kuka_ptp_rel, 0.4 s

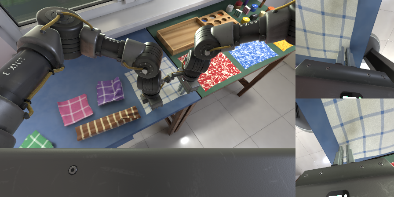R joints 91 22 -121 104 -55 -6 56, 479 -162 802, 1 8 -100, 92 39 4, 10. L joints 81 -2 -107 101 -70 -15 123, 406 -26 802, 4 -9 -99, -92 -39 0, 6. Torso joints 731. Base. Head 0 62. Camera 115 0 1408, 47 0 -88, 0 -100 0

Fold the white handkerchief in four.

R: PTP_REL {A1 1.55, A2 -1.95, A3 0.51, A4 -6.60, A5 -1.41, A6 5.61, A7 -4.65}
R: GRIP(18.9)
L: PTP_REL {A1 1.76, A2 2.61, A3 0.99, A4 -0.83, A5 -0.83, A6 2.92, A7 -1.68}
L: GRIP(16.1)
